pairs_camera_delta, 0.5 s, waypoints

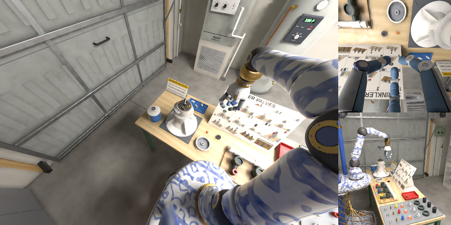R 300 -33 577, 0 57 82, -46 -73 51, 19, tips 0 -17 147, 15 9 147, -15 9 147. Base. Camera 1484, 0 -57 -82

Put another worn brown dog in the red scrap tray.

position x=-181 y=-77 z=+54 rotation rx=+0.4 ry=-2.6 rz=-2.9 grip=-1 thumb thumb_x=+0 thumb_y=+1 thumb_z=+0 index index_x=-1 index_y=+0 index_z=+0 middle middle_x=+0 middle_y=+0 middle_z=+0 | base forward=+0 left=+0 turn_left=+0.0
